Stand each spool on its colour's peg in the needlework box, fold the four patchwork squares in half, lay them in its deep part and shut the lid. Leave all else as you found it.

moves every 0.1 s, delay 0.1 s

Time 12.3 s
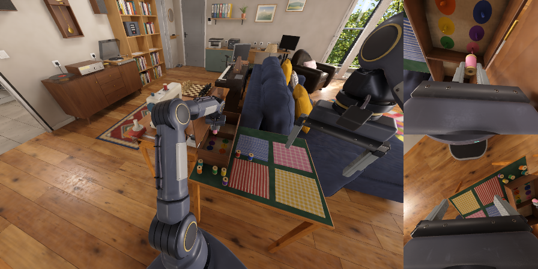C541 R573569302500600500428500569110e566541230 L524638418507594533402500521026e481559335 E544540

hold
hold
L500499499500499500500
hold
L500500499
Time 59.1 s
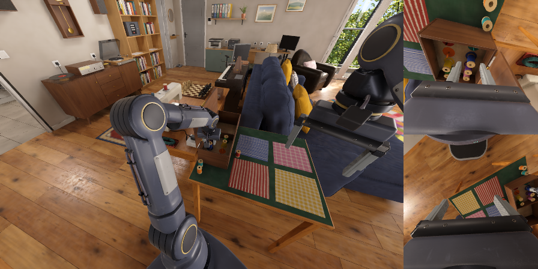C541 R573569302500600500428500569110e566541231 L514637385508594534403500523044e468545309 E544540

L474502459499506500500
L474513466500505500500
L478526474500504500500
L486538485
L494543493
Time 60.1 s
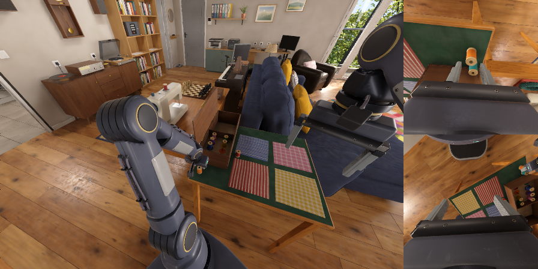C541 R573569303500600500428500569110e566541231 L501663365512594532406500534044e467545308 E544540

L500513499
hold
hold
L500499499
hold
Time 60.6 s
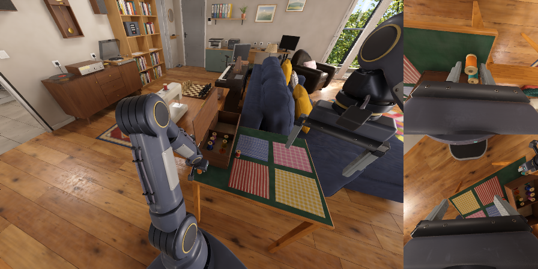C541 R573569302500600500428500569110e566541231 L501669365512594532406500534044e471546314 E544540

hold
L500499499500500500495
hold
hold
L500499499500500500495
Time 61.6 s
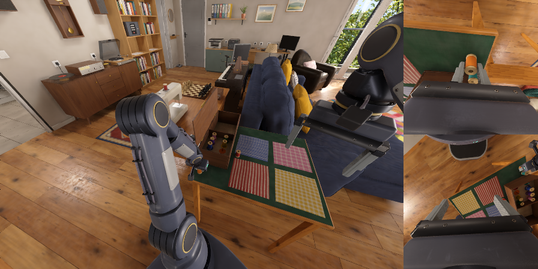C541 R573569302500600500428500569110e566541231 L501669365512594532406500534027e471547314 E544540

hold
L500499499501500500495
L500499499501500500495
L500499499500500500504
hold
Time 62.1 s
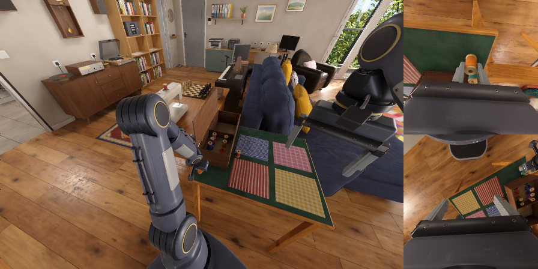C541 R573569302500600500428500569110e566541231 L501669365512594532406500534026e471546314 E544540

hold
L500491498
L500482498
L499471498
L499465498
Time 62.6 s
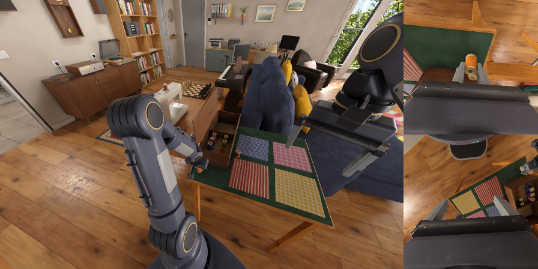C541 R573569302500600500428500569110e566541231 L501663365512594532406500533026e467545308 E544540

L500457497
L500452497
L501450498
L504452501
L514459508
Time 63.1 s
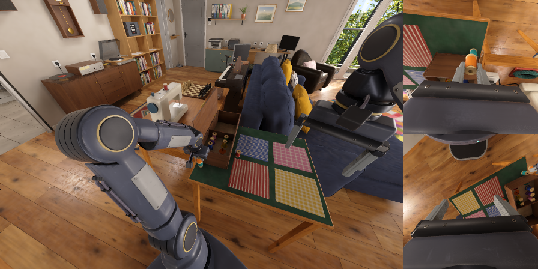C541 R573569303500600500428500569110e566541231 L501642365512594532406500534026e460542293 E544540

L524469515
L533483522
L537494526
L539501528
L539504527
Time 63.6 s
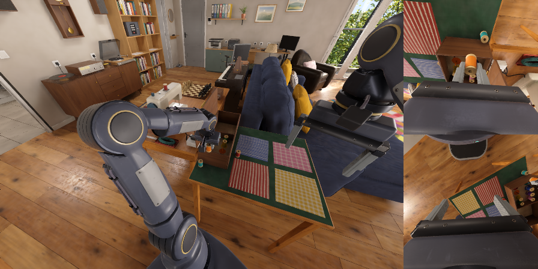C541 R573569303500600500428500569110e566541231 L515631375511594532406500534026e463543299 E544540

L536506526
L532508525
L526510521
L521511517e515511524
L516509512
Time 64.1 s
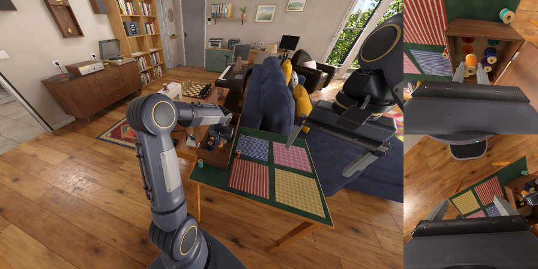C541 R573569302500600500428500569110e566541231 L532636388511594532406500534026e475547317 E544540

L510506509
hold
hold
L500499499
hold
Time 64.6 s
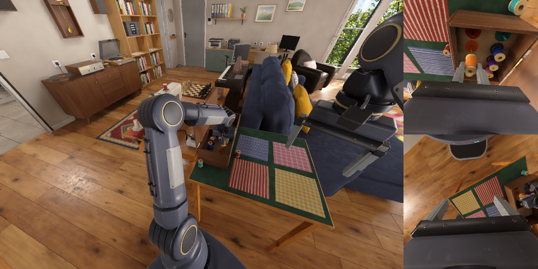C541 R573569302500600500428500569110e566541231 L535638391512594532406500534026e478550322 E544540

L500500499
L500501498
L500503498
L500505498
L500505499
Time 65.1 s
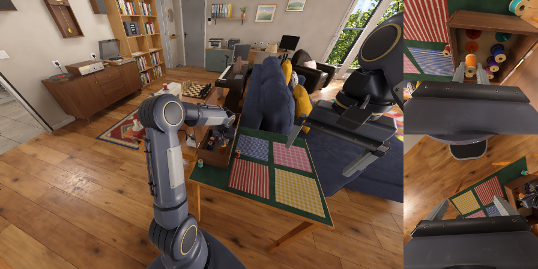C541 R573569302500600500428500569110e566541231 L535640391512594532406500534026e478550322 E544540

L499505499
L500505499
L500505499
L500505499
L499505499
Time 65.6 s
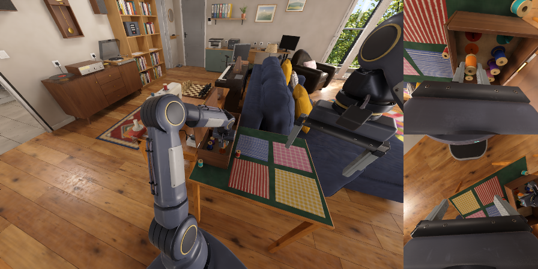C541 R573569302500600500428500569110e566541231 L535643391512594532406500534026e479551323 E544540

L500504498
L500504498
L500505499
L500505499
L500505499
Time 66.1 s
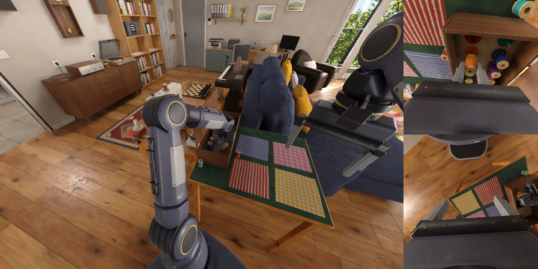C541 R573569302500600500428500569110e566541231 L535646391512594532406500534026e480551324 E544540

L500505499
L500505499
L500505499
L500505498
L500505499
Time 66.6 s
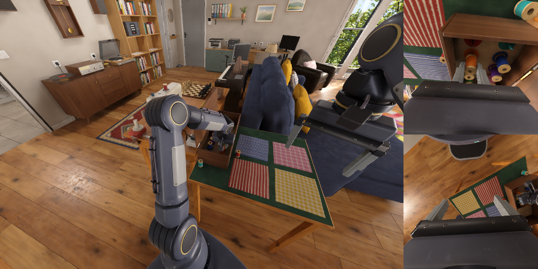C541 R573569302500600500428500569110e566541231 L535649391512594532406500534026e481552326 E544540

L500505499
L500505499
L500504498
L500503498
L500502499
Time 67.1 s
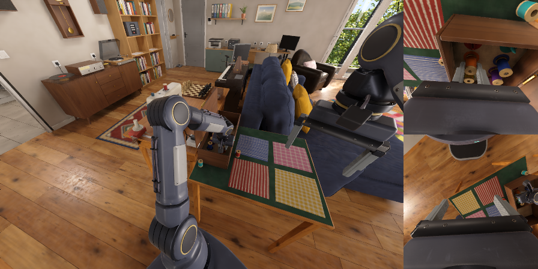C541 R573569302500600500428500569110e566541231 L535652391512594532406500534026e482553327 E544540

hold
hold
L500499499
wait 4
L500499499500500500516
hold
hold
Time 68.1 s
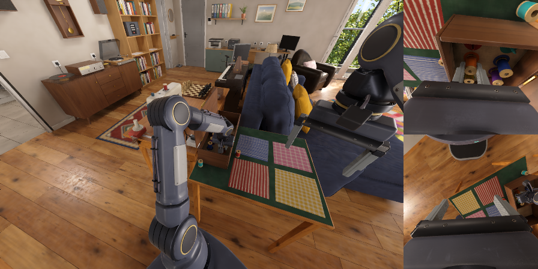C541 R573569302500600500428500569110e566541231 L535652391512594532406500534029e482553327 E544540

hold
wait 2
L500492498
L499483498
L498471496
L495465493
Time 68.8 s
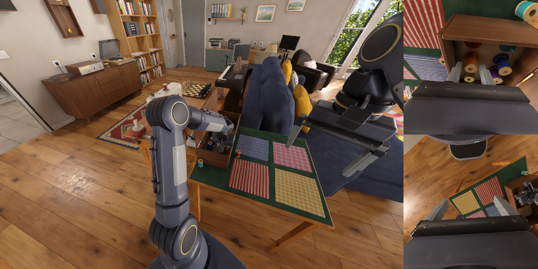C541 R573569302500600500428500569110e566541231 L535649391512594532406500534042e481552326 E544540

L484470485
L471479477
L462490472
L459496471
L457500476
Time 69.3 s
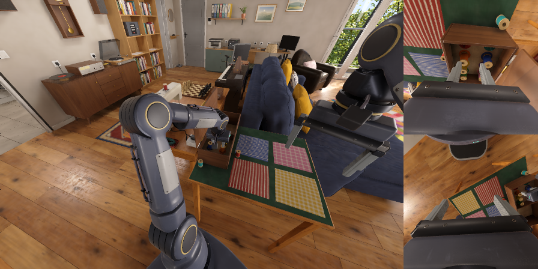C541 R573569302500600500428500569110e566541231 L525637382512594532406500534042e471546312 E544540

L456501482
L459511491
L465524499
L479538503
L492544502
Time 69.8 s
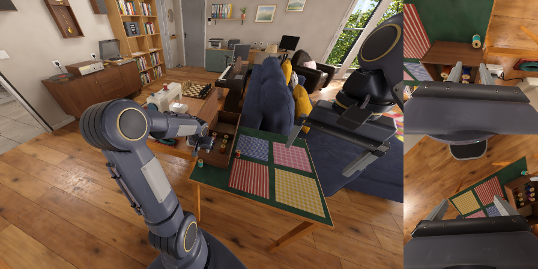C541 R573569303500600500428500569110e566541231 L504642376512594532406500534042e464543301 E544540

L499543500
L500538499
L500532499
L500526499
L500518500
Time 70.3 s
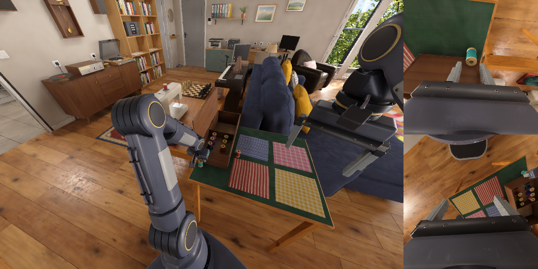C541 R573569302500600500428500569110e566541231 L502663376512594532406500534042e469547315 E544540

L501513500
L500506499
hold
hold
hold
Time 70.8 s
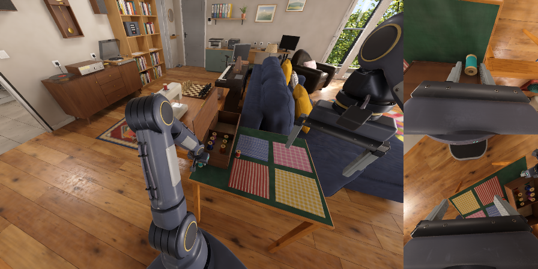C541 R573569302500600500428500569110e566541231 L502669377512594532406500534042e472549320 E544540

L500499499500501500495
hold
hold
L500499499501500500495
hold
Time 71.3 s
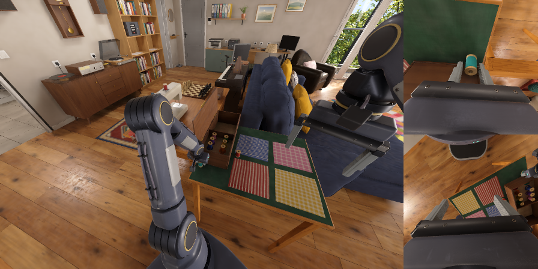C541 R573569302500600500428500569110e566541231 L502669377512594532406500534032e472549320 E544540

L500499499500500500495
hold
L500499499500500500495
hold
L500499499500500500495
L500499499500500500504
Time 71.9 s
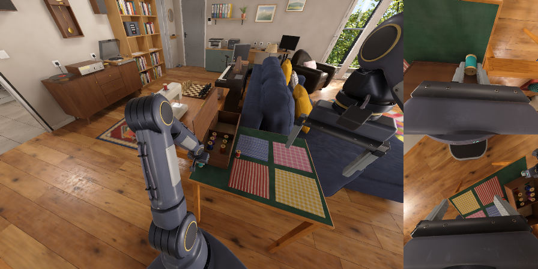C541 R573569302500600500428500569110e566541231 L502669377512594532406500534027e472549320 E544540

hold
hold
L501493498
L502486497
L503478496
L504473495
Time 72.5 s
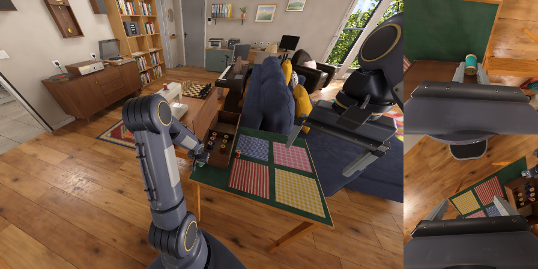C541 R573569302500600500428500569110e566541231 L502667376512594532406500534026e471549318 E544540

L505468495
L506464494
L506462494
L505463494
L507463495500499500500
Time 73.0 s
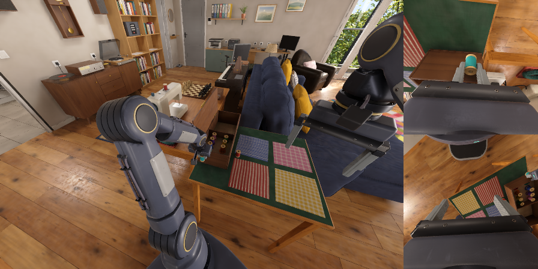C541 R573569302500600500428500569110e566541231 L505651374512594532406500534026e466544306 E544540

L509464498
L512469506500499500500
L514476515500499500500
L513486523
L510496526
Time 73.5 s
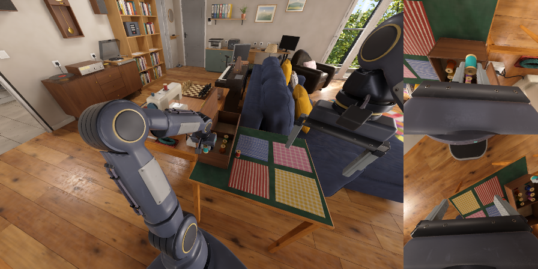C541 R573569303500600500428500569110e566541231 L510634376511594532406500533026e463543301 E544540

L506505523
L502510515
L500512508
L499509504
L499506500
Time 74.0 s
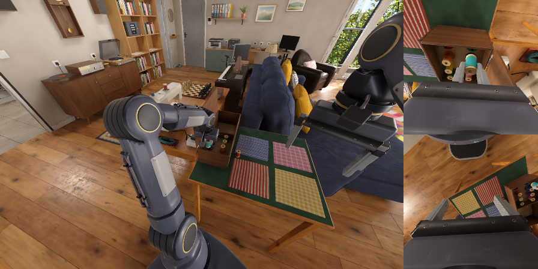C541 R573569302500600500428500569110e566541231 L513637386511594532406500533026e468545309 E544540

L500501499
hold
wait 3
L500500499
L500502499
L499505499
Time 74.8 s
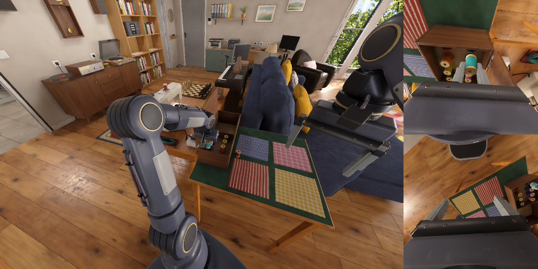C541 R573569302500600500428500569110e566541231 L513639387511594532405500533026e468545310 E544540

L499505498
L500505498
L500505499
L500506499
L500505499
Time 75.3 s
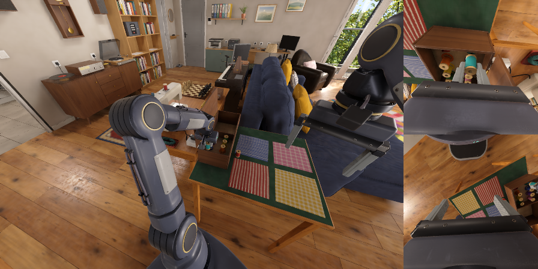C541 R573569302500600500428500569110e566541231 L513642387511594532405500533026e469546312 E544540

L500504499
L500504499
L500505498
L500505498
L500505499
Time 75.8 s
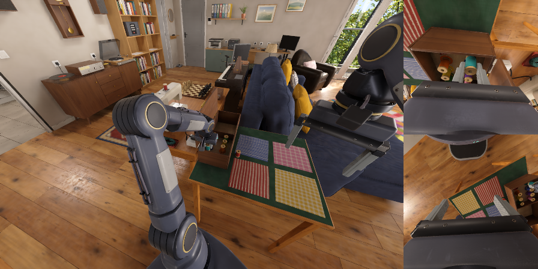C541 R573569302500600500428500569110e566541231 L513645387511594532405500533026e470546313 E544540

L500505499
L500505499
L500505498
L500505499
L500505499
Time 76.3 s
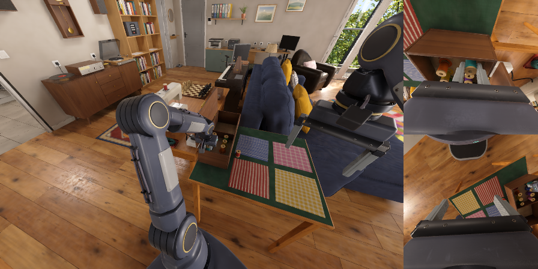C541 R573569302500600500428500569110e566541231 L513648387511594532405500533026e471547315 E544540

L500505499
L500505499
L500505499
L500504499
L500503499
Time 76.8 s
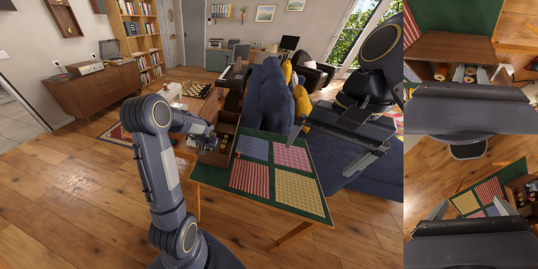C541 R573569302500600500428500569110e566541231 L513651387511594532405500533026e472548317 E544540

hold
L500500498
hold
hold
L500500499500500500515
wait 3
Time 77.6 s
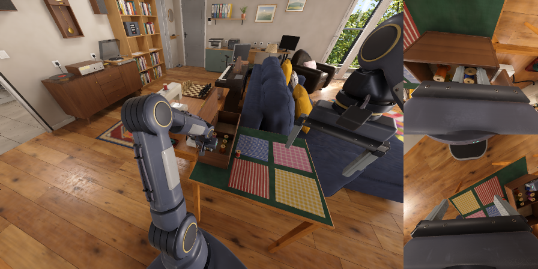C541 R573569302500600500428500569110e566541231 L513652387511594533405500533026e472548317 E544540

hold
hold
hold
hold
L501491498
L502481497
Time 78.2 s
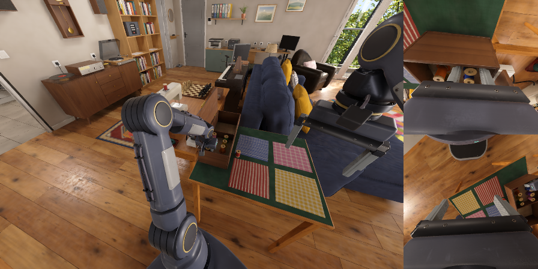C541 R573569302500600500428500569110e566541231 L513652387511594532405500533041e472548317 E544540

L504470496
L508465496500499500500
L514470499500493500500
L521480502500488500500
L526491505500484500500
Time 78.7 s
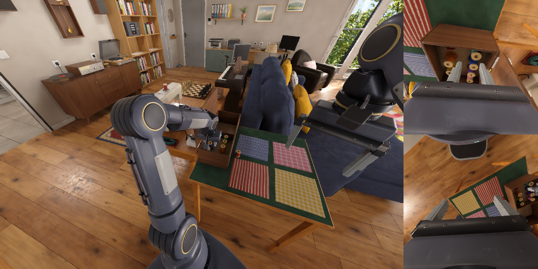C541 R573569302500600500428500569110e566541231 L517638386509594533404500527041e470545312 E544540

L529496506500483500500
L530499506500483500500e522508520
L530499506500483500500
L530500506500482500500
L531499505501482500500
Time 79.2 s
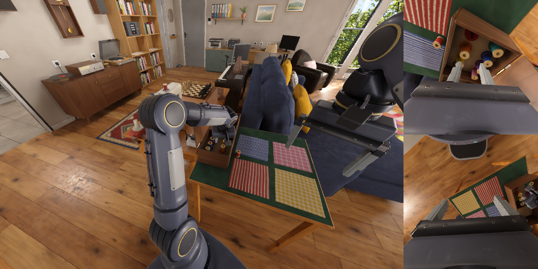C541 R573569302500600500428500569110e566541231 L534637390498594534400500493041e483549321 E544540

L530499505501482500500
L531499505500482500500
L531499506500483500500
L530500506500483500500
L528501505501483500500
